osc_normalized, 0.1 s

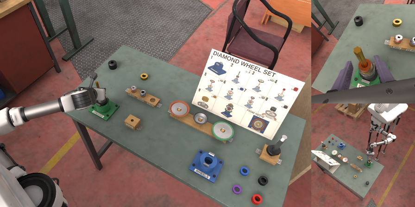R 675 343 158, 58 50 -64, 65 -76 -1, 46. Base. Camera 331 -361 1007, 44 42 -79, 69 -72 0

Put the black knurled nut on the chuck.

[-0.019, -0.019, 0.105, 0.000, 0.000, 0.000, -0.35, 0.000, 0.000, 0.000]
